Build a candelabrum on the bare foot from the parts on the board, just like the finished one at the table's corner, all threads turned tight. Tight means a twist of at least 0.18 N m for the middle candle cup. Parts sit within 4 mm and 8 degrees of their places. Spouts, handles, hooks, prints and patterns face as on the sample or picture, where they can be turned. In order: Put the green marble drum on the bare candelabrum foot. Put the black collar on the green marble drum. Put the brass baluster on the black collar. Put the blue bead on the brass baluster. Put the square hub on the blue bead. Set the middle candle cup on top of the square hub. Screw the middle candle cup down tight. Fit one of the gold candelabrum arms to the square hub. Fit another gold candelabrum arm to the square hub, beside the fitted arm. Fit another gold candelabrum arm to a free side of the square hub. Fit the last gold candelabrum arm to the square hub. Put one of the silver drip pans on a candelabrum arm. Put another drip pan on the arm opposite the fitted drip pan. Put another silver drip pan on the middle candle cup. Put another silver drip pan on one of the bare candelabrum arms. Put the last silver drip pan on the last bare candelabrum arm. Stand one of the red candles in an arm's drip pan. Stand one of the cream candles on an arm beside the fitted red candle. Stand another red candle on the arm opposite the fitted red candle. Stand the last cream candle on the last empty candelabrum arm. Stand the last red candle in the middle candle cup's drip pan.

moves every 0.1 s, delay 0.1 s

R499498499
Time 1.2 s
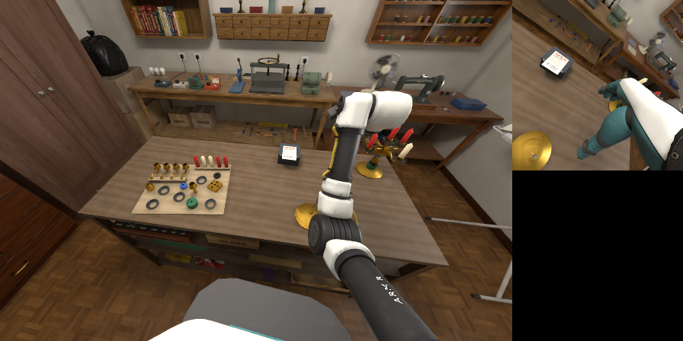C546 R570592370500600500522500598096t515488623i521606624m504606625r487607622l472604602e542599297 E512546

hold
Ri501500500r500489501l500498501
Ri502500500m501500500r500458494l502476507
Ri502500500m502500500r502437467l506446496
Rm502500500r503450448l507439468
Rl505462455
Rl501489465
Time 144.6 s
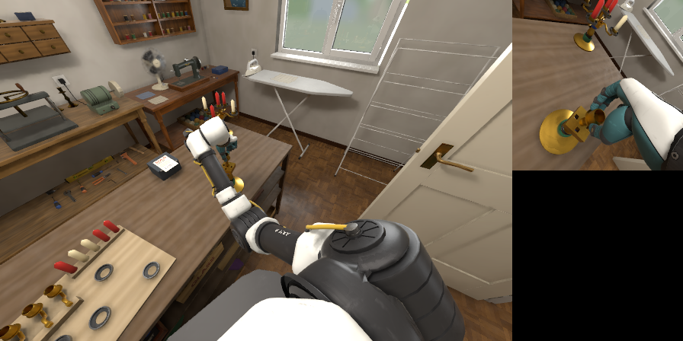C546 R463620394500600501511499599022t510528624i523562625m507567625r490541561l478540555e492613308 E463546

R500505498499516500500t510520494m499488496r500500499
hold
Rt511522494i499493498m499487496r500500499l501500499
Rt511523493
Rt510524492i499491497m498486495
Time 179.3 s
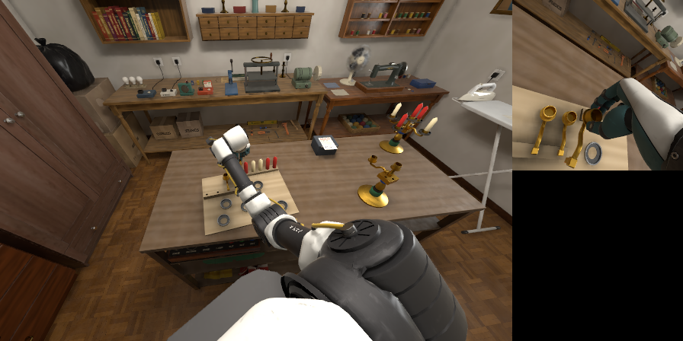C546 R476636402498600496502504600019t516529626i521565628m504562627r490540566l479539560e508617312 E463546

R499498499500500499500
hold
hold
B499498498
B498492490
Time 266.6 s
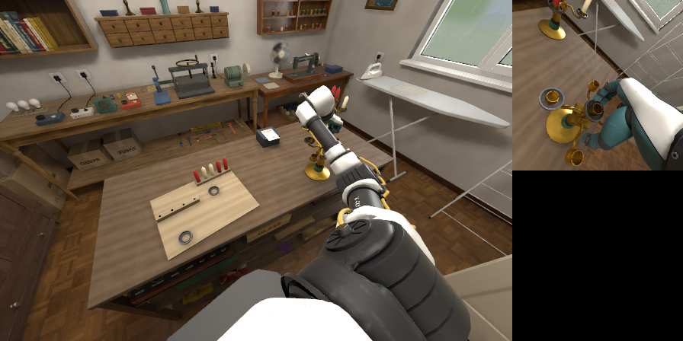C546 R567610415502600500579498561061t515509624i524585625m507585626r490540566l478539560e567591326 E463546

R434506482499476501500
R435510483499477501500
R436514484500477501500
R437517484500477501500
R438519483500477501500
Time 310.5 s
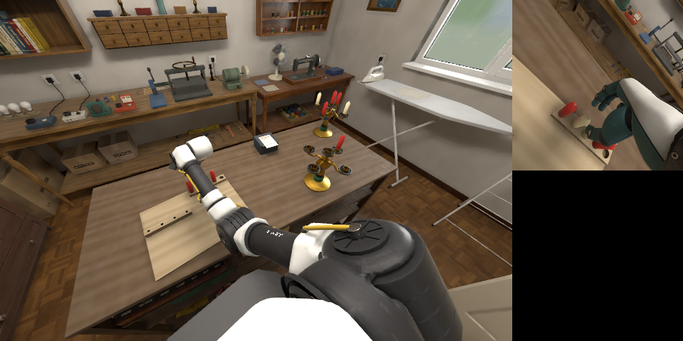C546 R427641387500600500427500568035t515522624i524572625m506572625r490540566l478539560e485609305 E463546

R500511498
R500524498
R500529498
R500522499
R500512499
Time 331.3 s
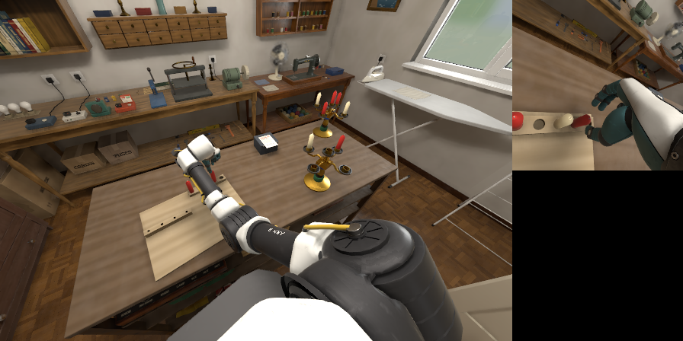C546 R443642398500600500487500599036t515521625i524572626m506572625r490540566l479539559e487610306 E463546

R501529499
R500522499
R500512498
R500504498
hold
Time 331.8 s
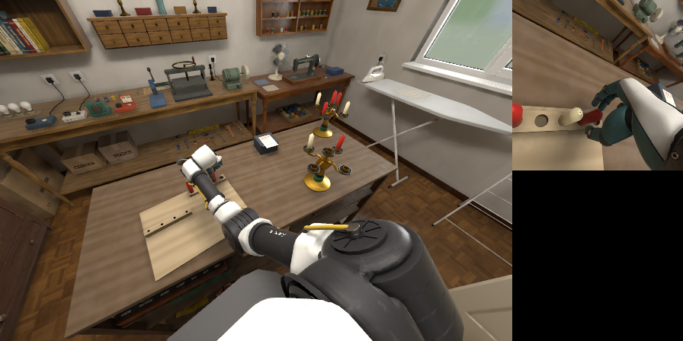C546 R443653398500600500487500599036t515521625i524572626m506572625r490540566l479539559e488611305 E463546

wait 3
R499498499
hold
hold
R500498499
hold
hold
Rt501514500i498492501m498490501
hold
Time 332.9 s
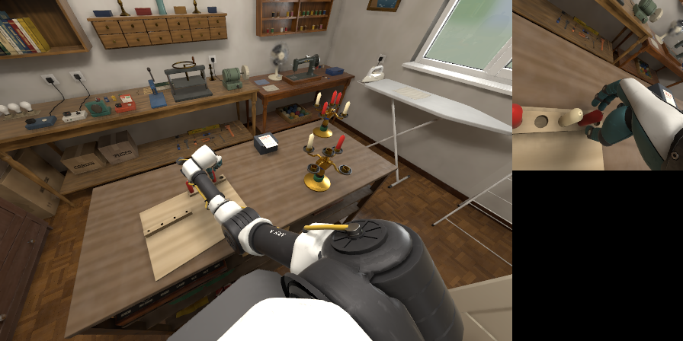C546 R443653398500600500487500599032t515524625i523571626m506570626r490540566l479539559e488611306 E463546

Ri498491500m498489500
Ri499491499m499493499
Rt500504499i499489498m500494498
Rt500506498i499485496m501493497
Rt501510496i499486495m501493497
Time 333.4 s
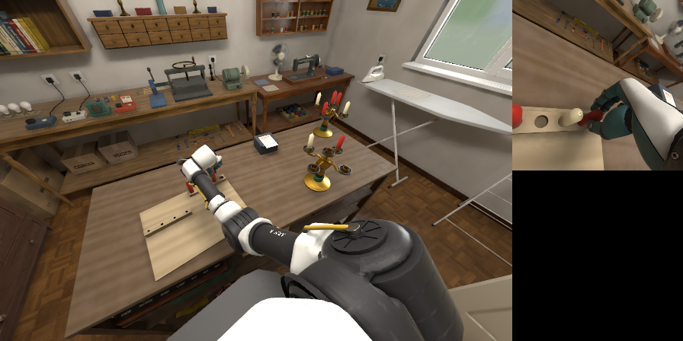C546 R443653398500600500487500599014t515530626i521560626m504558625r490540566l479539559e488611306 E463546

Rt501515495
Rt502520493i499489496
Rt503526491m500498499
hold
hold
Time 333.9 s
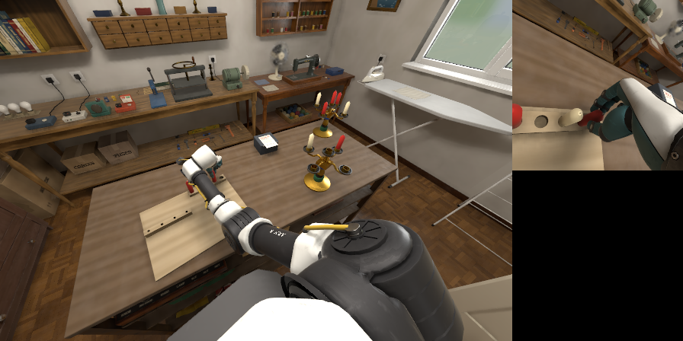C546 R443653398500600500487500599013t515532624i521560626m504559625r490540566l479539559e488611306 E463546

R501486498
R505474499501502500500
R521468501501505500500
R540473503500509500500
R553477505500512500500
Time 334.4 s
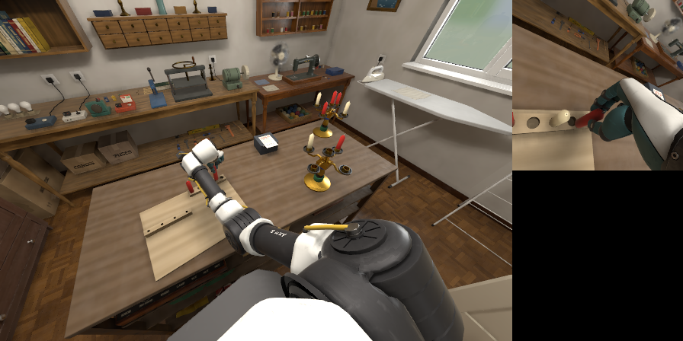C546 R451643399500600501493499600013t515533624i521561627m504559626r490540566l479539559e491613306 E463546

R554479505501512500500
R545483503501510500500
R532487502500507499500
R517492500500504499500
R505495500500502500500
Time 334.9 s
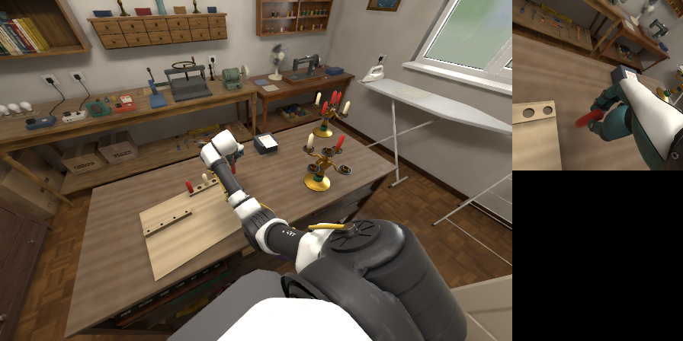C546 R470636401500600502508498600013t515533624i521561627m504559626r490540566l479539559e501616309 E463546

hold
hold
hold
B500504496
B502516486
B504532471
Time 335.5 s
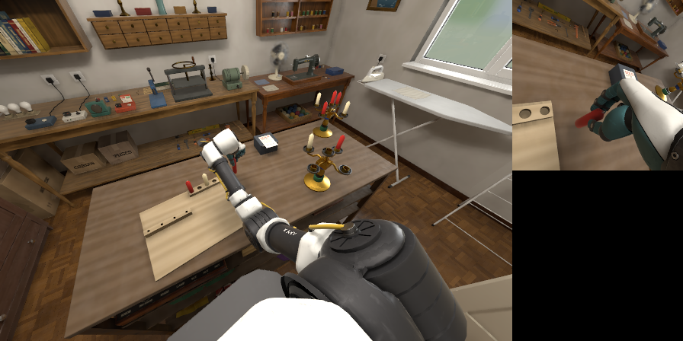C546 R470636401500600501509499600013t515533624i521561627m504559626r490540566l479539559e500616307 E463546

R495497495 B506546459
B506552454
B506550456
B505540464
B503525477
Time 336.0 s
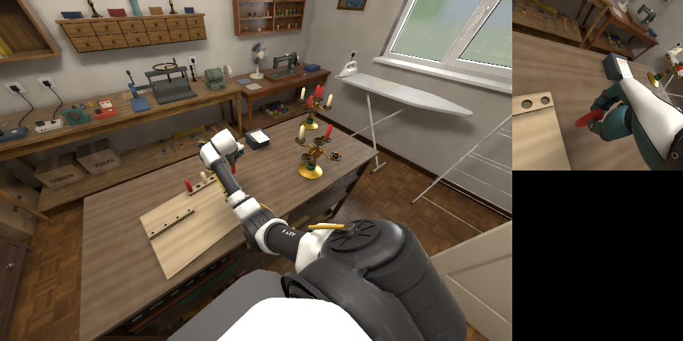C546 R470635401500600502509498600013t515533624i521561627m504559626r490540566l479539559e502616309 E463546

hold
hold
hold
hold
hold
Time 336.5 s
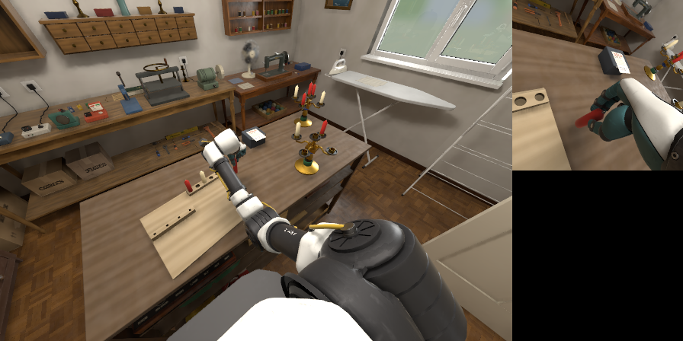C546 R470636401500600501509499600013t515533624i521561627m504559626r490540566l479539559e501616308 E463546

hold
hold
hold
hold
hold
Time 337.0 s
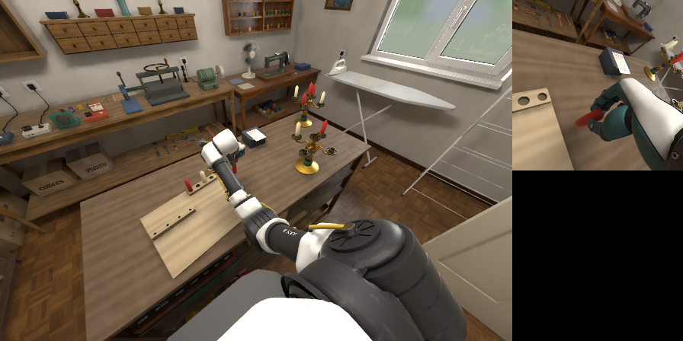C546 R471636401500600501509499600013t515533624i521561627m504559626r490540566l479539559e502616309 E463546

R514492500501503500500
R529485501501507500500
R545478503502510500500
R553475504502512499500
R556472505502513499500
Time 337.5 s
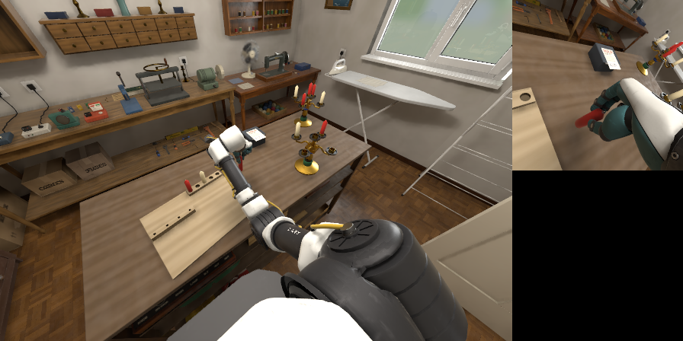C546 R483631402500600503519497598013t515533624i521561627m504559626r490540566l479539559e512618312 E463546

R556470505502513499500
R555470505502513499500
R555471505502513499500
R556471505502513499500
R557473505502513499500
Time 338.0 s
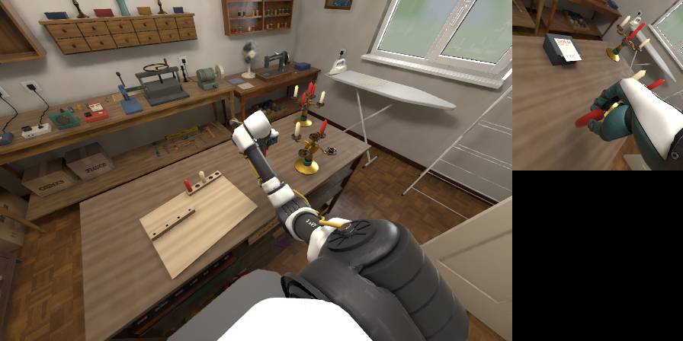C546 R511617406502600507540493591013t515533624i521561627m504559626r490540566l479539559e532613320 E463546

R558476505502513499500
R559479505502513498500
R558485505501513498500
R556489505501513498500
R546495504501511499500
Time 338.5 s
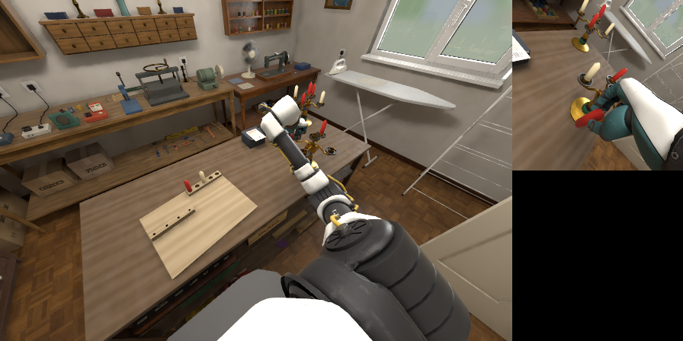C546 R540608409506599508560490580013t515533624i521561627m504559626r490540566l479539559e558602324 E463546

R534498502502508499500
R519499501501505499500
hold
hold
hold
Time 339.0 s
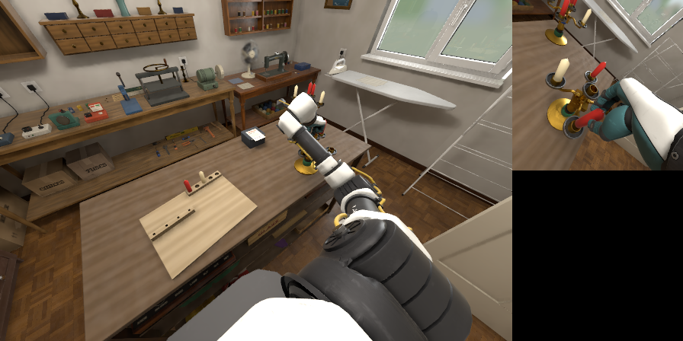C546 R553607410508599509567488573013t515533624i521561627m504559626r490540566l479539559e566597323 E463546

hold
hold
R499503498
R498507497501500499500
R498510497
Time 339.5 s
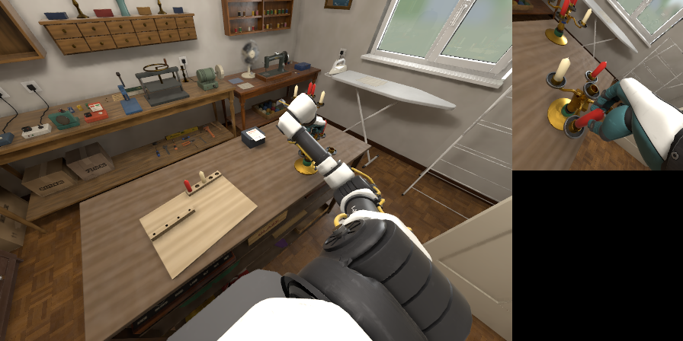C546 R552609410509599509567487573013t515533624i521561627m504559626r490540566l479539559e566598322 E463546

R499511498
R500512499
R500513500
R500516500
R500517500
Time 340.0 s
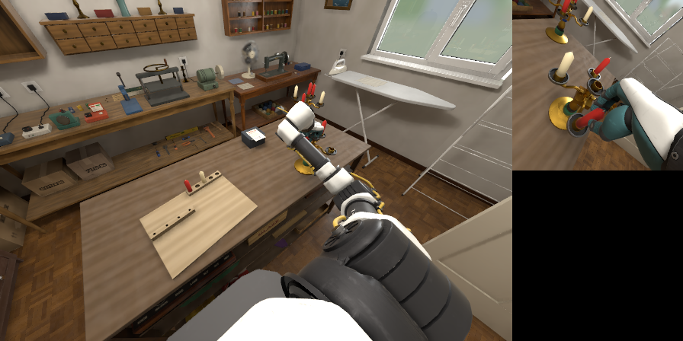C546 R553614411509599510567486573012t515534624i521562627m504560626r490540566l479539559e566600321 E463546

R500513500t499504500m500498499
R500508500t499505500m500497499
Rt500508500m500496499
Rt501514499m501496499
Rt502520496
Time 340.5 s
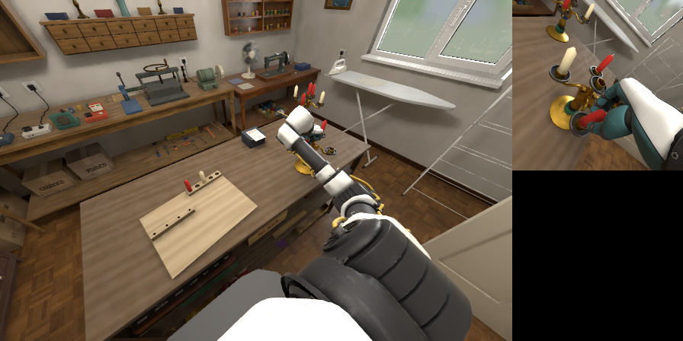C546 R553617411509599510567486573014t514529627i521558626m504558625r490540566l479539559e566601320 E463546

R499502498t501510498i500495498m500499500
R499499498t500499499i500499500m499500500
R499497499t500496499i500501500m499502500
Rt500495499i499503499m500504499
Rt500491499i499510500m500511500
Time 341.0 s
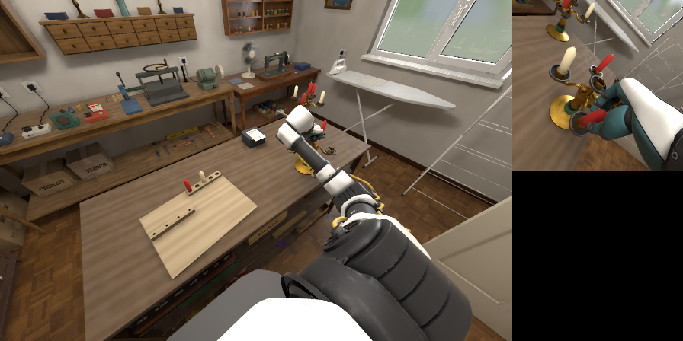C546 R553617410509599509567487573019t514527626i521561626m503561625r490540566l479539559e566601320 E463546

Rt501494499i501511500m501509500
Rt501498499i502507500m502506500
hold
Rt501502500i502500500m502501500
R499491499t500499500i501502500m501502500
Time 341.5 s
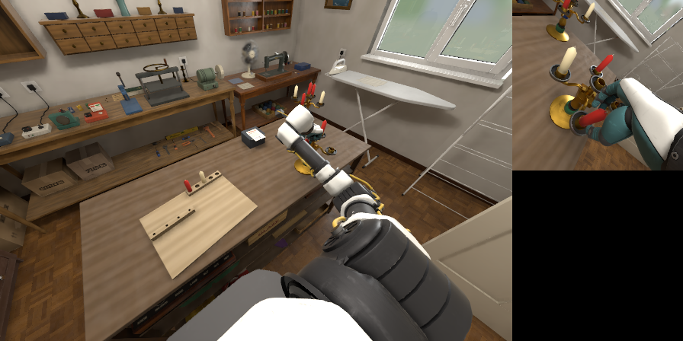C546 R553616410509599510567487573033t515523625i523570625m506570625r490540566l479539559e566601320 E463546

R499479498t500499500
R491468497500497500500i500501500
R478465495499494501500m500501500
R460473494499489501500
R446489493499485501500
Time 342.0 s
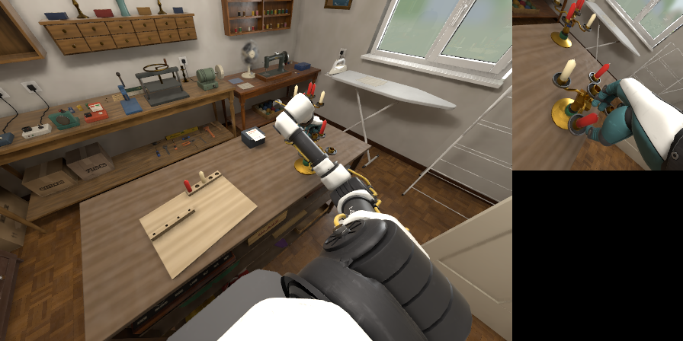C546 R545604409507599510561488578035t515522625i523572626m506572625r490540566l479539559e560600324 E463546

R437503492498483501500
R435510492498482501500
R436512493498482501500
R438515492499482501500
R439517492499482501500
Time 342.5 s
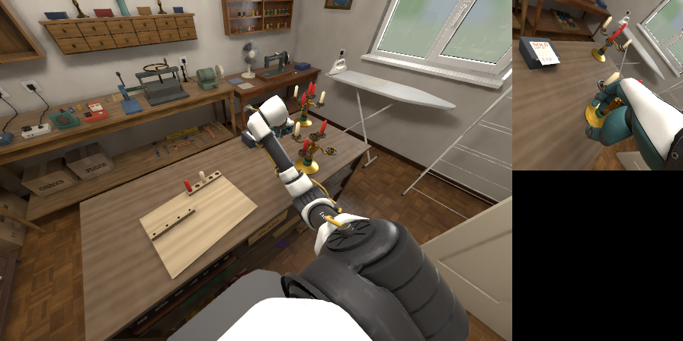C546 R514609406503600508535491593035t515522625i523572626m506572625r490540566l479539559e533611322 E463546

R440519492499482501500
R440520492498482501500
R440522492498483500500
R439522492498483500500
R439523492499483501500
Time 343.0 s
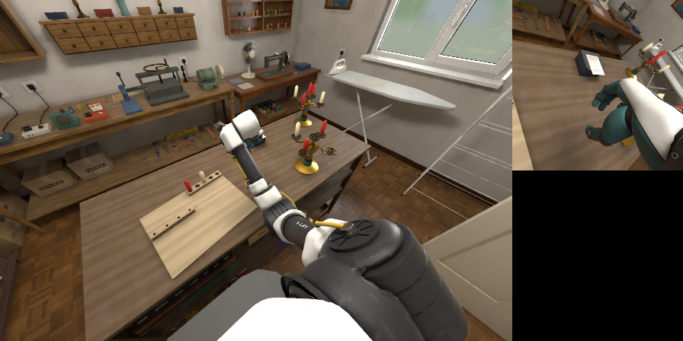C546 R483620402501600505505495600035t515522625i523572626m506572625r490540566l479539559e511616314 E463546

R441523492499483501500
R441524492499483500500
R441523492498483500500
R440523492498483500500
R441521492499483500500
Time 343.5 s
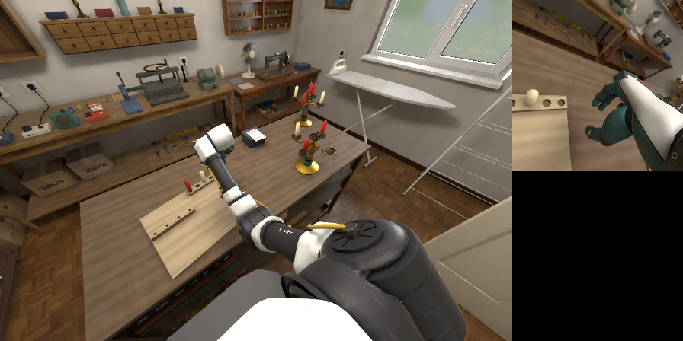C546 R454633399500600502476498597035t515522625i523572626m506572625r490540566l479539559e494613308 E463546

R443520492499483500500
R450516493499485500500
R460512494499489500500
R475507496500493501500
R489502498
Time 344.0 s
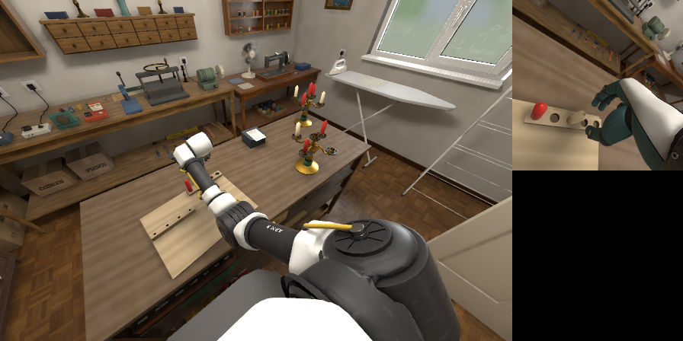C546 R431641396501600500455500589035t515522625i523572626m506572625r490540566l479539559e484606308 E463546

hold
R500497499500500500500
hold
hold
R500512498
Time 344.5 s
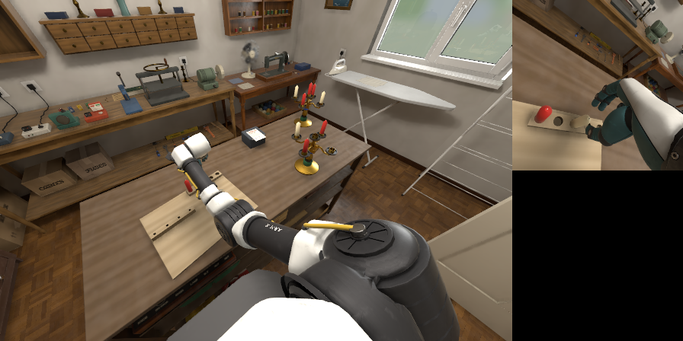C546 R430641397500600500454500589035t515522625i523572626m506572625r490540566l479539559e483605308 E463546

R500524498
R501530498
R501521499
R501513498
hold
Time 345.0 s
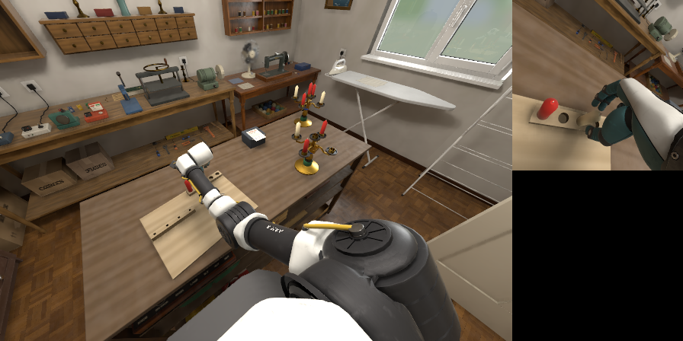C546 R431652396500600500454500589035t515522625i523572626m506572625r490540566l479539559e485607307 E463546

hold
hold
Rt502513500i498492501m498490501
R499498499
Ri498491500m498489500
Ri499492499m499493499
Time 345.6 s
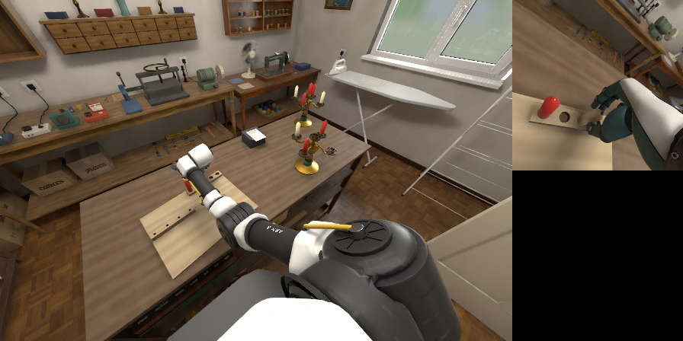C546 R431653396500600500454500589017t516532625i522565627m504563626r490540566l479539559e485607308 E463546

Rt500505499i499488497m500496499
Rt500508498i499486496m501496498
Rt500512497m501495498
Rt501516495
Rt501520494
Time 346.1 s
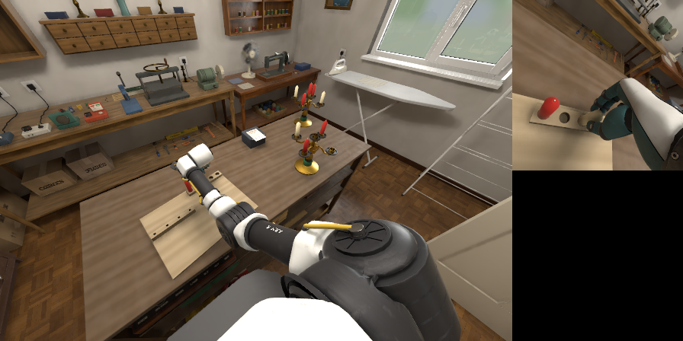C546 R431653396500600500454500589014t515530626i521560626m504558625r490540566l479539559e485607308 E463546

Rt501522493
hold
hold
R501485499
R505474501500502500500
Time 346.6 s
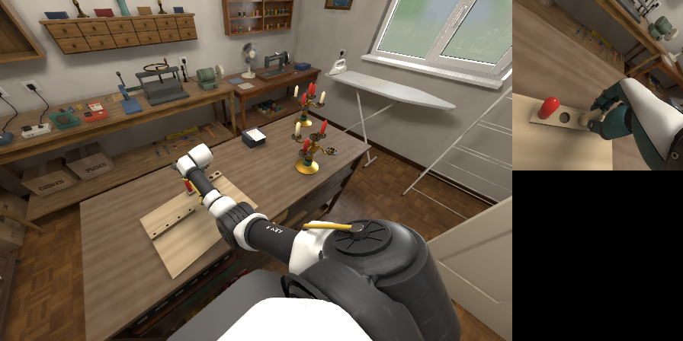C546 R431652396500600500454500589013t515533625i521561626m504559626r490540566l479539559e485607308 E463546

R521470509500507500500
R540475517500513500500
R553478522500517500500
R556477522500518500500
R556476520499518500500
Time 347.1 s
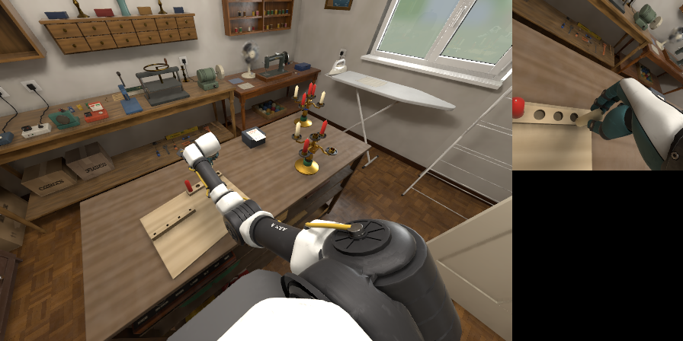C546 R447640404500600500471500596013t515533625i521561626m504559626r490540566l479539559e493609312 E463546

R555474518499518500500
R555473516499518500500
R555472515500518500500
R556471514500519500500
R557470513500519500500
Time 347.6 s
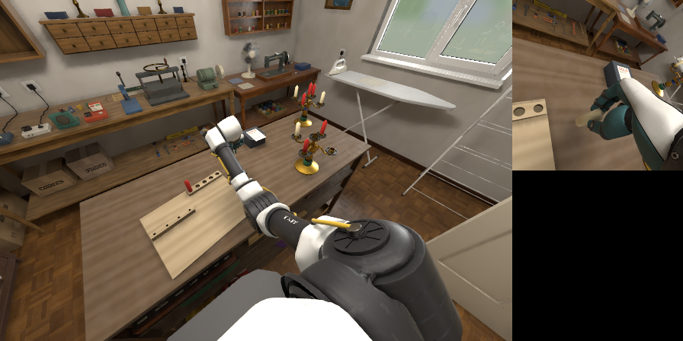C546 R474628413499600499502501600013t515533625i521561626m504559626r490540566l479539559e506608321 E463546

R556471511499518500500
R556472510499518500500
R557472508500518500500
R558472507500518500500
R558473505500518500500
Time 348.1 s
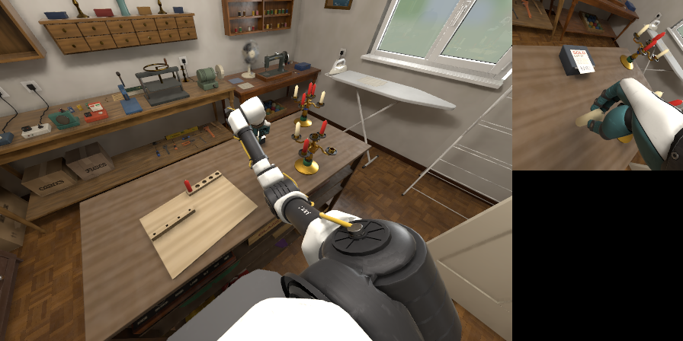C546 R503615418497600499533502594013t515533625i521561626m504559626r490540566l479539559e521603329 E463546

R559474504500519500500
R560477502500519500500
R560479500500519501500
R561482498500519501500
R563485497500520500500
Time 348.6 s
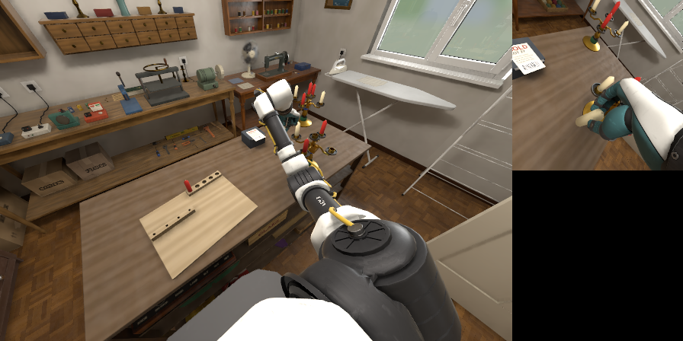C546 R533604420496600500562503579013t515533625i521561626m504559626r490540566l479539559e539596334 E463546

R563490495499520500500
R563493494500520500500
R562498492500519500500
R563502490500519500500
R560507488500519500500
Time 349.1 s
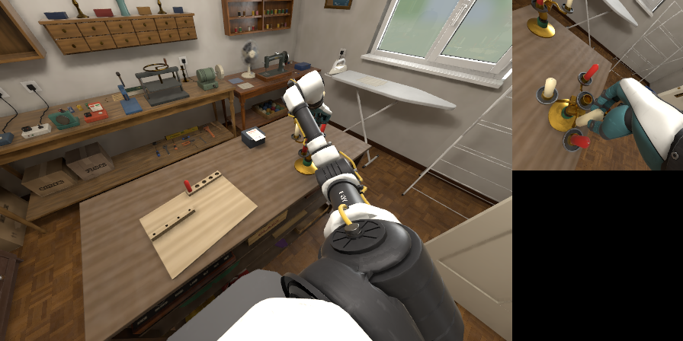C546 R564602418495600501585504553013t515533625i521561626m504559626r490540566l479539559e560588332 E463546

R556510488501517500500
R546512489501514500500
R534509491500511500500
R517505494
R506501496500502500500
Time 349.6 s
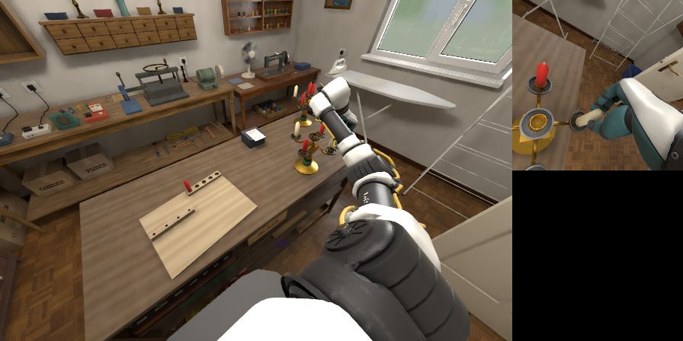C546 R587607414495600503595504530013t515533625i521561626m504559626r490540566l479539559e573582327 E463546

hold
hold
hold
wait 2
R499499498
hold
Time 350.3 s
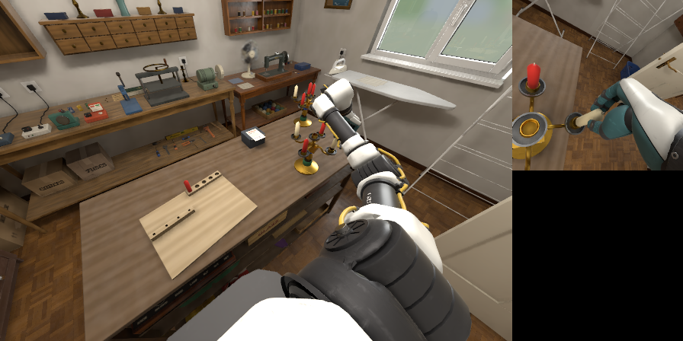C546 R588607414495600503595504530013t515533625i521561626m504559626r490540566l479539559e574582326 E463546

hold
R499498498
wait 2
R499502498501500499500
R498507498
R498510498501501499500
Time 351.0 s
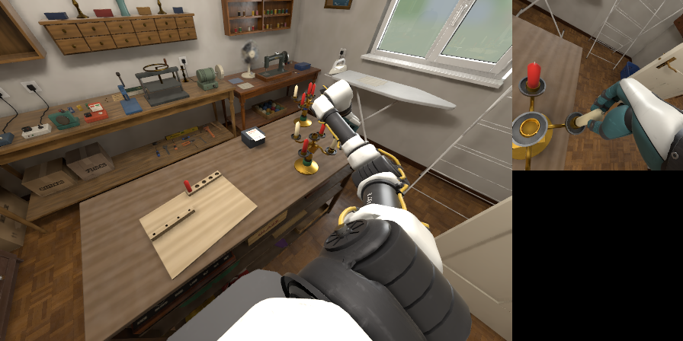C546 R588609414496600503595503530013t515533625i521561626m504559626r490540566l479539559e575582326 E463546

R498510498
R499511498
R498513499
R498515499
R498516499
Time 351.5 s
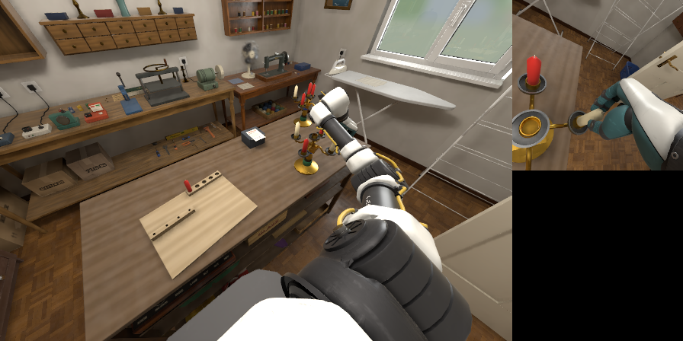C546 R588614414496600504596502529013t515533625i521561626m504559626r490540566l479539559e574585325 E463546

R498513499
hold
Rt499504498m500498499
Rt499506498m499497499
Rt499509497m499496499
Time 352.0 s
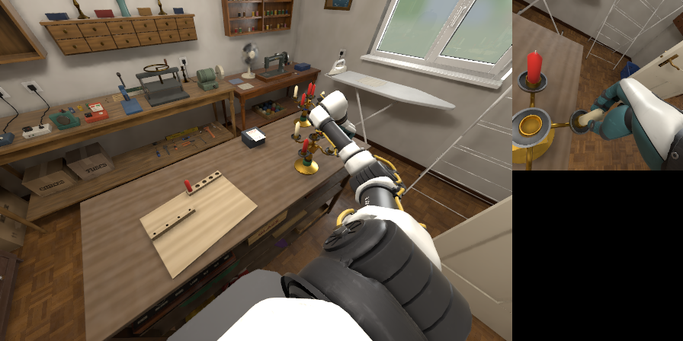C546 R588616414496600504596502529014t513531625i521560626m504559625r490540566l479539559e574586325 E463546

Rt501514497m500496499
R498500498t501507499i500495499m500498500
R498497498t501500500i500501500m501501500
R498495498t501498500i500502500m500503500
Rt500496500i499504500m500505500
